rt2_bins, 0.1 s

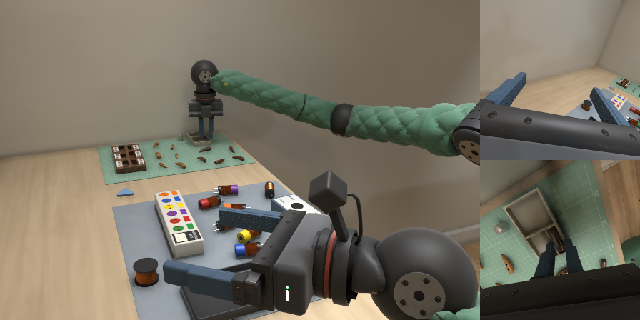R 443 -980 30, -2 -2 -100, -93 37 1, 18. L 868 -85 242, 60 -80 -7, -80 -60 -2, 110. Camera 1032 270 490, -46 -81 -37, -87 50 0

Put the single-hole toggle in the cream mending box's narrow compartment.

0 128 128 134 128 128 128 193 128 128 128 128 128 128 0
